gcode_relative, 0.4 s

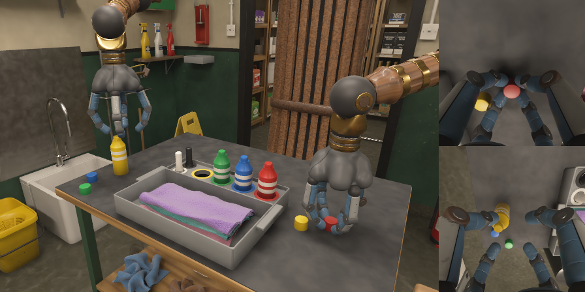R 697 -304 155, 0 1 -100, 71 70 0, 68, tips 0 -44 179, 44 0 179, 0 44 179, -44 0 179. L 620 289 20, 0 0 -100, -70 71 0, 24, tips 0 21 179, 22 0 179, 0 -22 179, -22 0 179. Base. Camera 1231 398 428, -77 -52 -37, -56 83 0

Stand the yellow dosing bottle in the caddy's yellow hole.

T1 G91 G1 X5.8 Y-27.3 Z-3.7 A0.0 B0.0 C0.0 S68.2
T2 G91 G1 X0.0 Y0.0 Z0.0 A0.0 B0.0 C0.0 S8.7
